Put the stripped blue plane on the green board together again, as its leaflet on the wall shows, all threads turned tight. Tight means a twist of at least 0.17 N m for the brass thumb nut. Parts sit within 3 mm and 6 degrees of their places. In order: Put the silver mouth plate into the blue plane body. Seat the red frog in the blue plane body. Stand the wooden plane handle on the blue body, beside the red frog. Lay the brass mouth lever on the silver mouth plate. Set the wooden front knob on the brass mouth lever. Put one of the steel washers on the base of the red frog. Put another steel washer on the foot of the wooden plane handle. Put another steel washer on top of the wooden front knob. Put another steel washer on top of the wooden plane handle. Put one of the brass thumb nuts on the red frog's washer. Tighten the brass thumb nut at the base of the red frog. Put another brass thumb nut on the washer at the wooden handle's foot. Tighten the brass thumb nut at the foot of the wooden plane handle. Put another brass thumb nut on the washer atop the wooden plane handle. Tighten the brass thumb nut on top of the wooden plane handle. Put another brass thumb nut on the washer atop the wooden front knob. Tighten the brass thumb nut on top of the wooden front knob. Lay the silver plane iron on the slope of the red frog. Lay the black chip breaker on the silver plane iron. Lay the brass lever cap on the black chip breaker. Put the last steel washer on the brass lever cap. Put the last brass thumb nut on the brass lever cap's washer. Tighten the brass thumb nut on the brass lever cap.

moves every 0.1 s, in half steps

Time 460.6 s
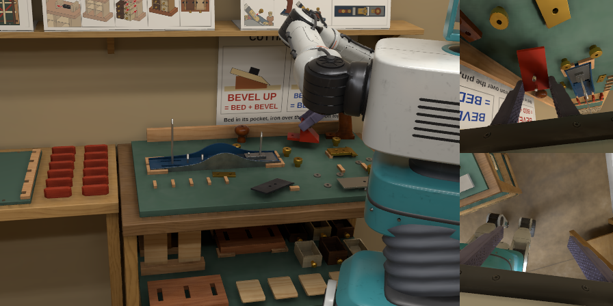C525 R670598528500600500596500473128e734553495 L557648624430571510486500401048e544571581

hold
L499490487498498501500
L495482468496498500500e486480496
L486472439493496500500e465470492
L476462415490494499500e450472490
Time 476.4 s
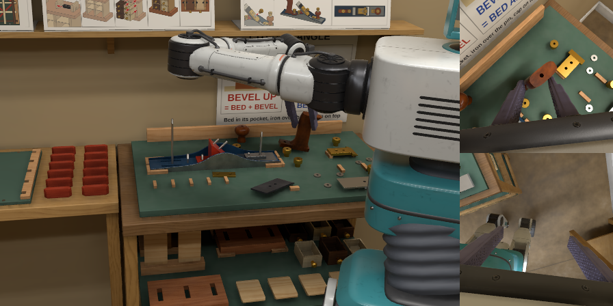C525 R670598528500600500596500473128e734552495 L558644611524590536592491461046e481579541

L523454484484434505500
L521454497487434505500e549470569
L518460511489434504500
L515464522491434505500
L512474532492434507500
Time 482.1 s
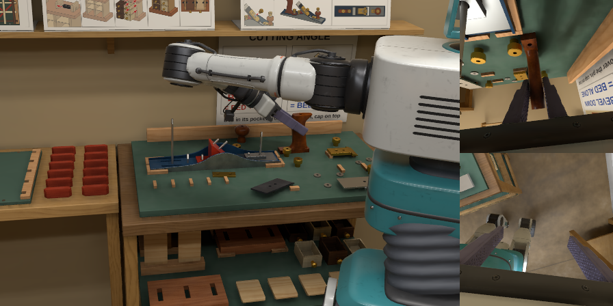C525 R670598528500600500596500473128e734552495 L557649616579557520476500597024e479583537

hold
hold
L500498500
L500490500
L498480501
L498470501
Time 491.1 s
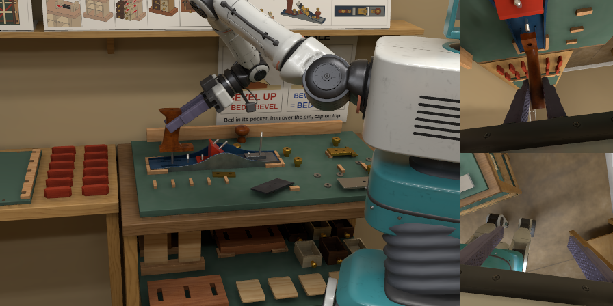C525 R670598528500600500596500473128e734552496 L465638583420557482521500402024e492548547

L502520499
L500516500
L500518500
L500520500
L500518500
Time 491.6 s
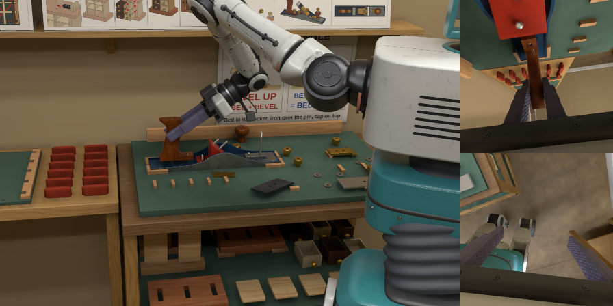C525 R670598528500600500596500473128e734552496 L465644583420557482521500402024e493551550

L502510499
hold
hold
hold
L500500500
L499502503
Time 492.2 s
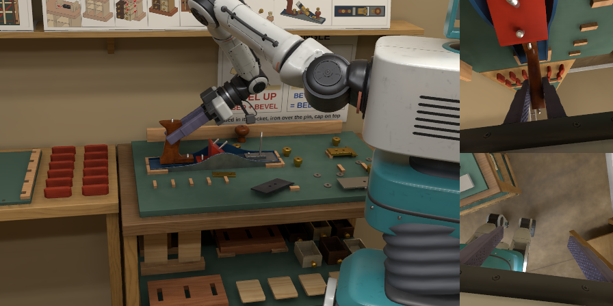C525 R670598528500600500596500473128e734552496 L465645583420557483521500402024e493552550

L499504503
L500506500
L500506500
L500506500
L500504500
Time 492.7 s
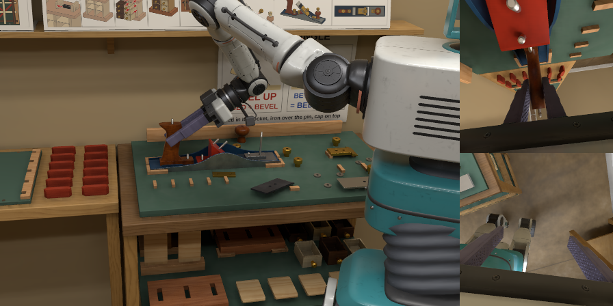C525 R670598528500600500596500473128e734552496 L465647583420557482521500402024e493553551

hold
hold
L500502500500500500510
L500502500500500500506
hold
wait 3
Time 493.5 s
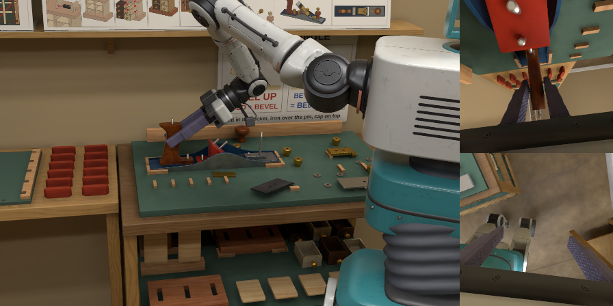C525 R670598528500600500596500473128e734552496 L465647583420557482521500402030e493553551

L508492502
L524482505
L537476508500502496500
L549476509501504490500
L558486508502508483503
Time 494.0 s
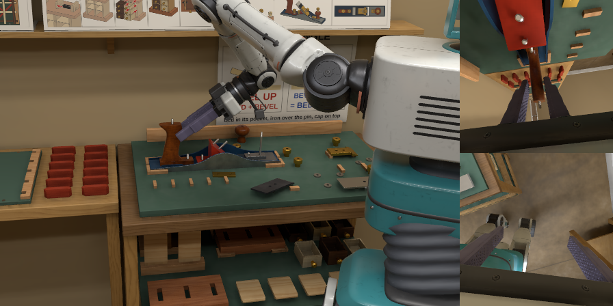C525 R670598528500600500596500473128e734552496 L472643585422560484520500402030e494550551

L568496505500512477500
L567504500502514471500
L560510493503512468500
L549510488505508469500e466506453
L539504484505504469500
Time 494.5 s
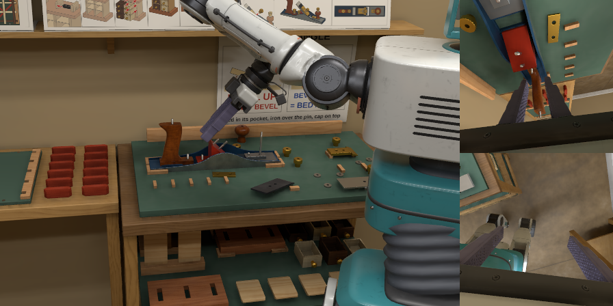C525 R670598528500600500596500473128e734552496 L489644584439579494508499400033e488549541

L532498479505502469500
L526496478505502469500
L524502474504500467500
L521512469502500467500
L518526471500500472500
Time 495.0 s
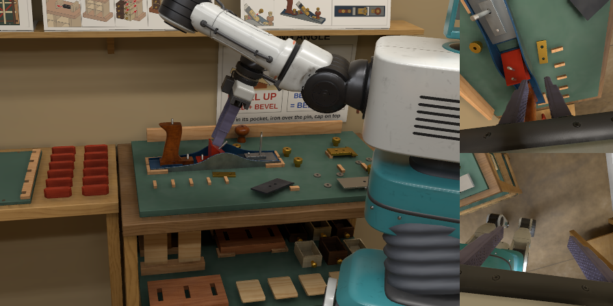C525 R670598528500600500596500473128e735552496 L497645577466594499506501400033e480549523

L516542477499498478500
L513548483498498485500
L510540490499500491500
L505526493500500496500
hold
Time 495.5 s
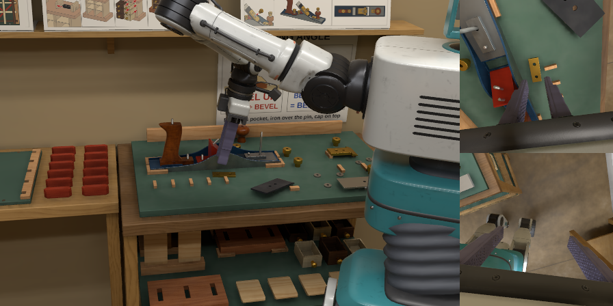C525 R670598528500600500596500473128e734552496 L500655573479598498507500400033e479550520

L500502500
hold
hold
L498510501
L496524500
L494532501
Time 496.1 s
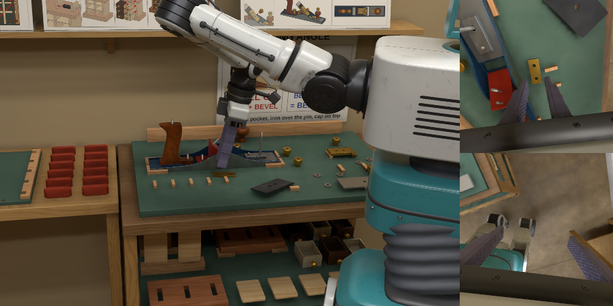C525 R670598528500600500596500473128e734552496 L500658573479598498507500400033e479552521

L493532500499502498500
L495528499
L496522500
L496516500
L499510498
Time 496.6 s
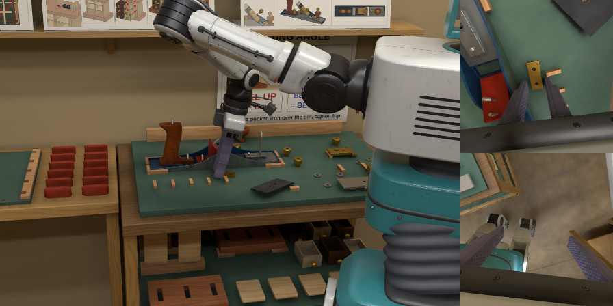C525 R670598528500600500596500473128e734552496 L498665573480598498506499400033e478556523

L500504500
hold
L500504500500500500467
hold
hold
hold
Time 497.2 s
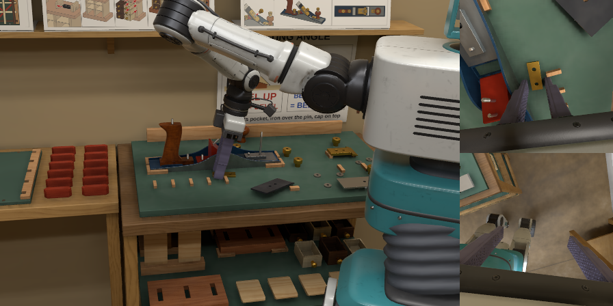C525 R670598528500600500596500473128e734552496 L498665573479598499507500400027e478556523

hold
hold
L500502500
L499492498
L499480498
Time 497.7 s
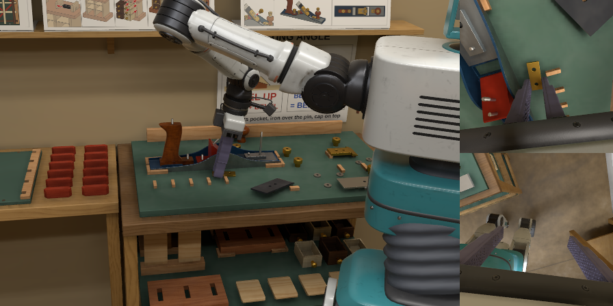C525 R670598528500600500596500473128e734552496 L498664573479598498507499400022e478555523

L500468500
L501466502
L500480500
L500494500
hold
hold
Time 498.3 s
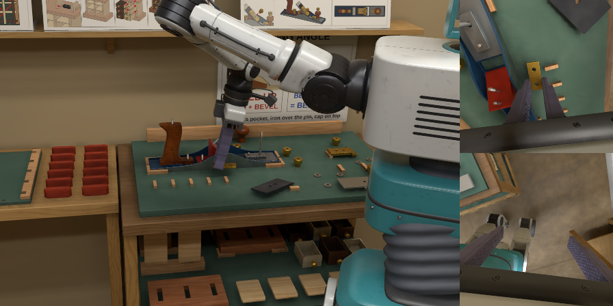C525 R670598528500600500596500473128e734552496 L498659573479598498507499400022e479551521

L503492498
L509482499499498498500
L529470506499494498500
L547462517499490498500
L548454539499488498500
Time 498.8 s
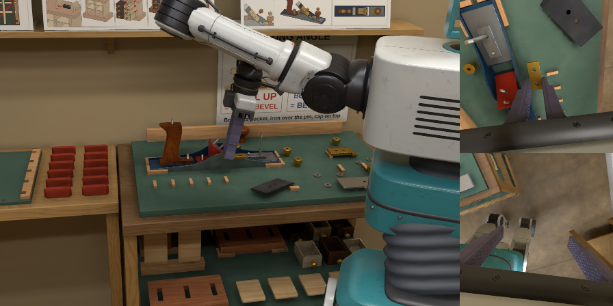C525 R670598528500600500596500473128e734552496 L506651576481598497512499401022e478553522

L541448562499490498500e486592543
L529460557499492498500e484634540
L514476540502494499500e495660535
L510482533502494499500e513648534
L516480535e529610546
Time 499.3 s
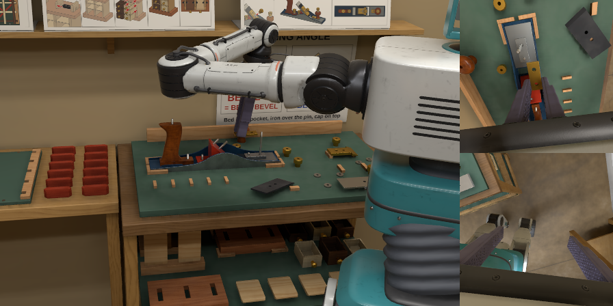C525 R670598528500600500596500473128e734552496 L512642589484599495519499402022e477586532

L521488532501498502500e532564546
L526494529501498502500e523524540
L525498523501498502500e519508533
L522502515e512504521
L516506507
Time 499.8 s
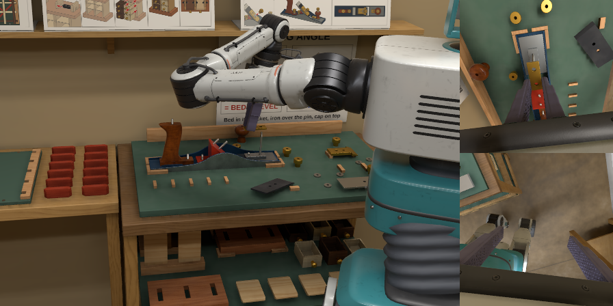C525 R670598528500600500596500473128e734552496 L518641595482598496520499402022e483595542

L507504500502500499500
L502500499
hold
hold
L500502500
L500506500e500496500
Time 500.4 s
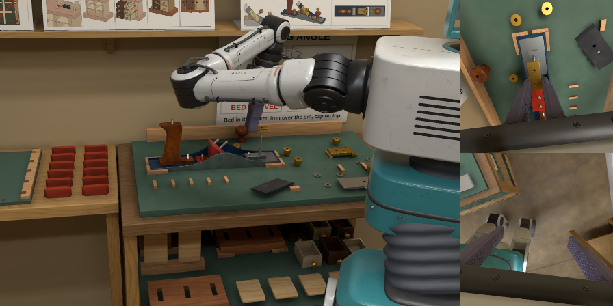C525 R670598528500600500596500473128e734552496 L519642595483598496520500402022e483596542

L500508500498500501500e498492501
L500506500e498492501
L500506500e496492498
L500506500e495490496
L500508500e495490496
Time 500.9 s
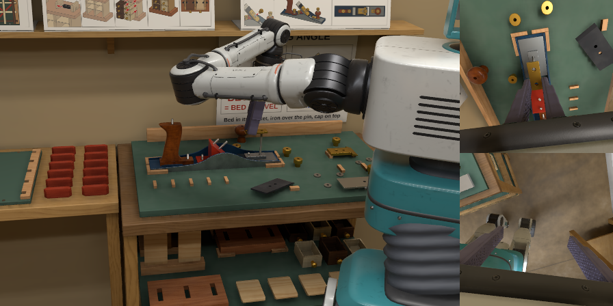C525 R670598528500600500596500473128e734552496 L519644595482598495520499402022e483593542

L500508500e495490496
L500506500
hold
hold
hold
L500522500
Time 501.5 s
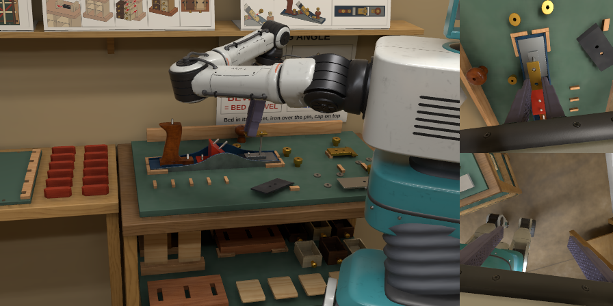C525 R670598528500600500596500473128e734552496 L519645595482598495520499402022e482592542

L500544500
L500550500
L500546500
L500534500
L500522500
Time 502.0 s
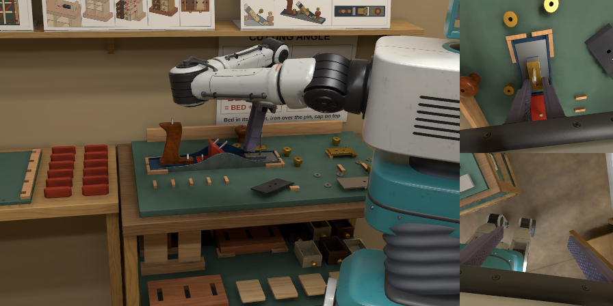C525 R670598528500600500596500473128e734552496 L518656595482598495520499402022e482594540

L502514499
L502510499
L500506500
L498506501
L500506500
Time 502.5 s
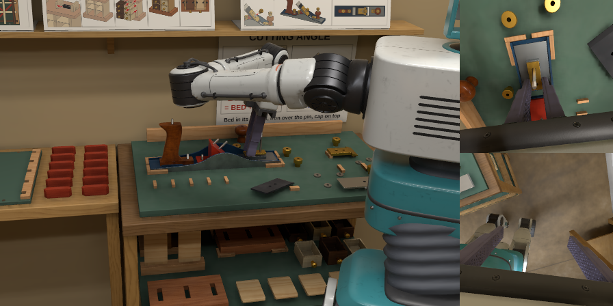C525 R670598528500600500596500473128e734552496 L519659595482598495520499402022e482595540

L500506500
hold
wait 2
L500504500500500500510
L500504500500500500507
hold
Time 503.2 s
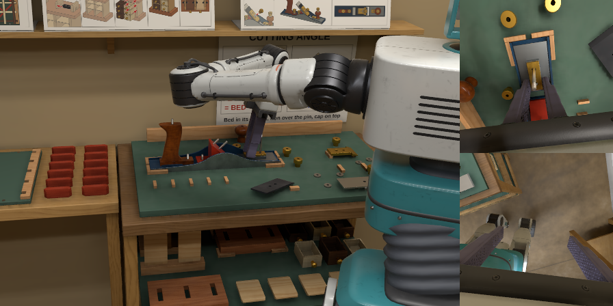C525 R670598528500600500596500473128e734552496 L519660595482598496520499402032e482595540

hold
L503486501
L505464501502498499500
L510444501512484500535
L511426496525464499500
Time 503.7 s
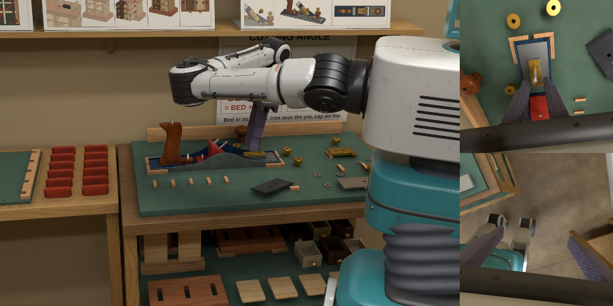C525 R670598528500600500596500473128e734552496 L520653595482598499525503403029e482593540

L508422493532450495500
L504430495534446492500
L501444502533446490500
L497456511531444486500
L494470522528444481500
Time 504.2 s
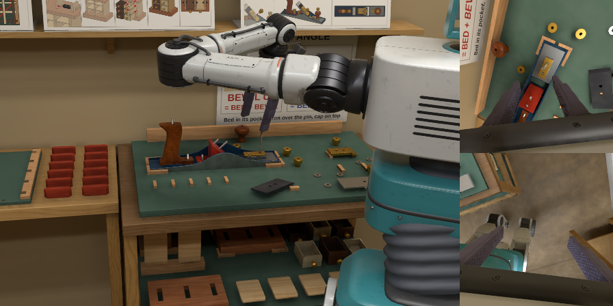C525 R670598528500600500596500473128e734552496 L521636595484596522569527433064e476579530

L492480537527444480500
L488494551526444478500
L487508565524444477500
L486522575522446474500
L487536581519448473500
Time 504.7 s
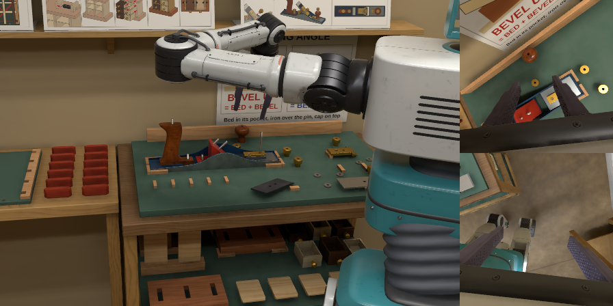C525 R670598528500600500596500473128e734552496 L518635610489592537597518485064e476577529

L489544576515454475500
L492548562511464480500
L496544544506474487500
L499536526502482492500
L501526513500488496500
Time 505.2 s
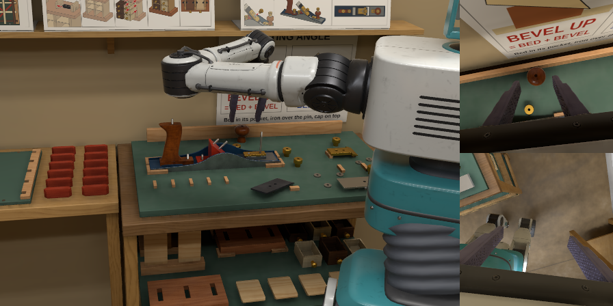C525 R670598528500600500596500473128e734552496 L516647625491591541598501518064e479588535

hold
hold
hold
L500500500
L499504503499500498492
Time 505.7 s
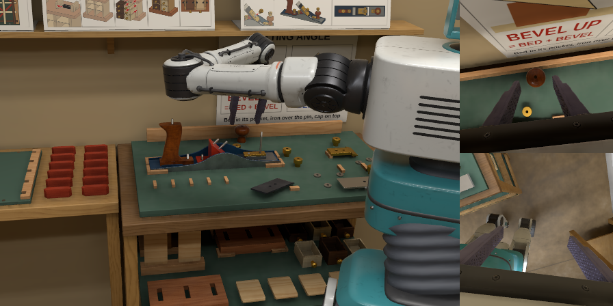C525 R670598528500600500596500473128e734552496 L516648626491591541598501520064e479589536

L497520511
L494536517
L495540519
L497534515
L497524511
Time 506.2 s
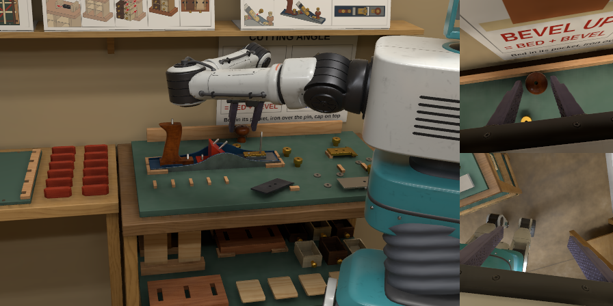C525 R670598528500600500596500473128e734552496 L515657630492591540598500520056e481594538

L498518508
L499512505
L500508504
hold
hold
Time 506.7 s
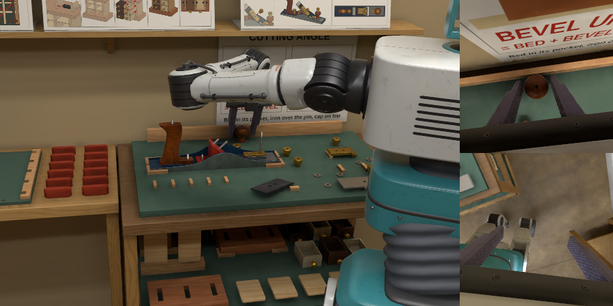C525 R670598528500600500596500473128e734552496 L514660631492591540598500520056e482596539

L500500500500500500460
L500500500500500500460
L500500500500500500460
hold
L500500500500500500460
L500500500501500502490
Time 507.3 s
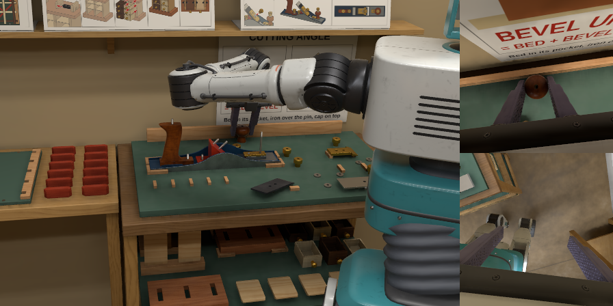C525 R670598528500600500596500473128e734552496 L514660631492591541598500521043e482596539

L500500500500500500490
L500496500500500500490
L500492500
L500486500
L500486500
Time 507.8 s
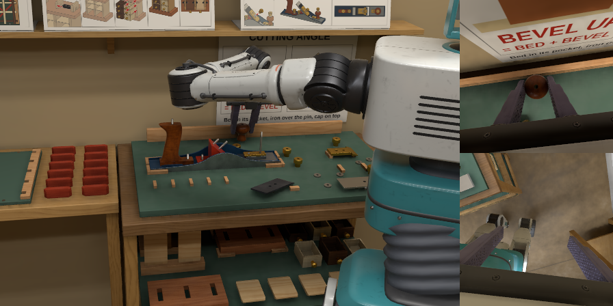C525 R670598528500600500596500473128e734552496 L514658631491591541598500521043e482595539

L500490500
hold
hold
hold
L502492496503502501500
L506482487504504500500
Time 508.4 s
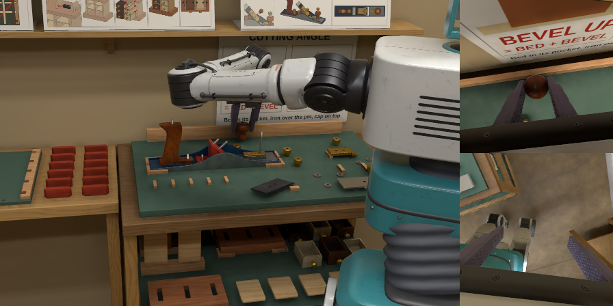C525 R670598528500600500596500473128e734552496 L515656631491591542598500520043e481594539

L512460465507510500500
L520444442507514500500
L526438429503516501500
L529440426500516500500
L529448423497518499500e490418446
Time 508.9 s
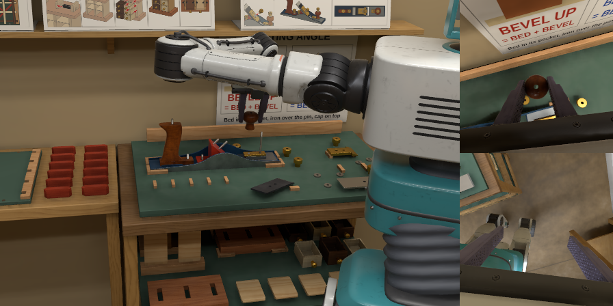C525 R670598528500600500596500473128e734552496 L520642616496588547600501508043e475574527

L528456421495518499500
L524472433492514498500
L518490451492512498500
L511502468495508499500
L508504477496504500500
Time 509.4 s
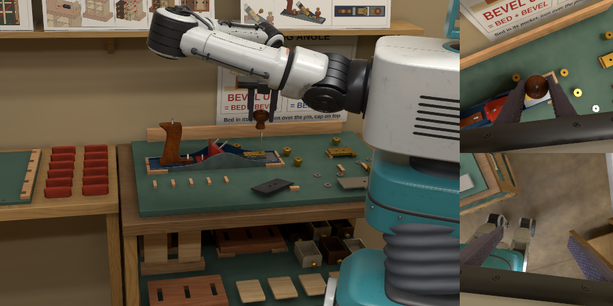C525 R670598528500600500596500473128e734552496 L526636600502590543600500495043e475561516

hold
L501500497
hold
hold
L500502500
L500504500500502500500
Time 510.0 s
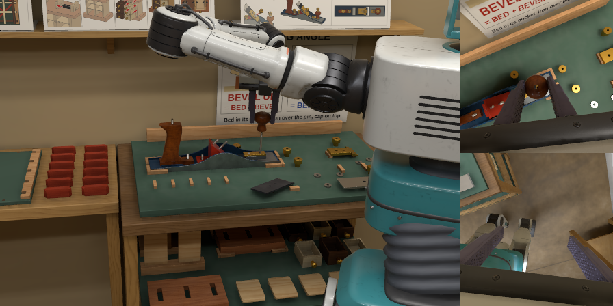C525 R670598528500600500596500473128e734552496 L526637598503591542600500494043e475561516

L502506499
L500506500
L500506500
L500506500
L500506500
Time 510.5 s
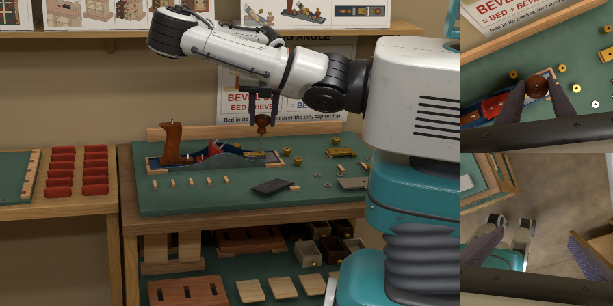C525 R670598528500600500596500473128e734552496 L527638598503591542600500494043e475561516

L500508500
L500508500
hold
hold
hold
L500522500
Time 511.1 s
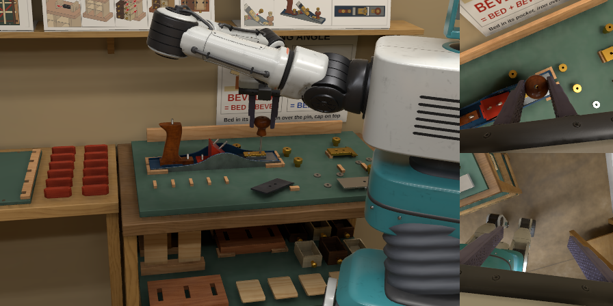C525 R670598528500600500596500473128e734552496 L527640598503591542600500494043e475561517

L500546500
L500554500
L500550500
L500536500
L500520500
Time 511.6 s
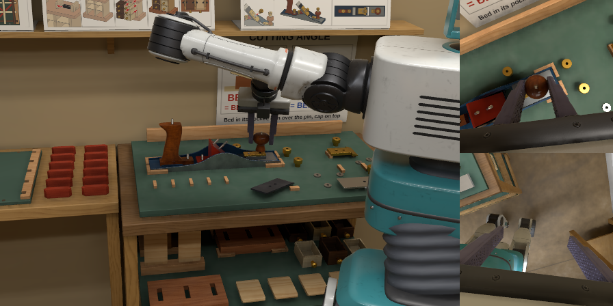C525 R670598528500600500596500473128e734552496 L527652598503591542600500494043e475565520

L500510500
L500506500
hold
hold
L500504500500500500510
L500502500500500500506
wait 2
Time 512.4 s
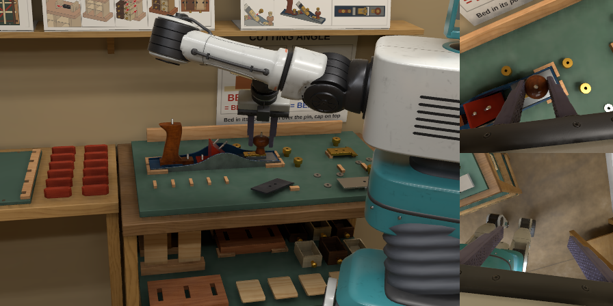C525 R670598528500600500596500473128e734552496 L527653598503591542600500494046e475566521

hold
hold
L500494496
L499480491
L501470486499496498500
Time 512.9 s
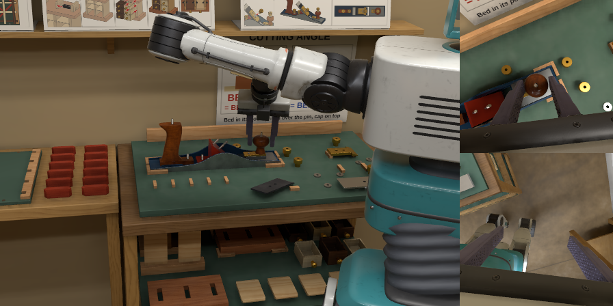C525 R670598528500600500596500473128e734552496 L527652597503591542600500494049e475564520

L503470482496490498500
L510478478494484494500
L517488474492480491500
L533498465487472489488
L556510456483460487500
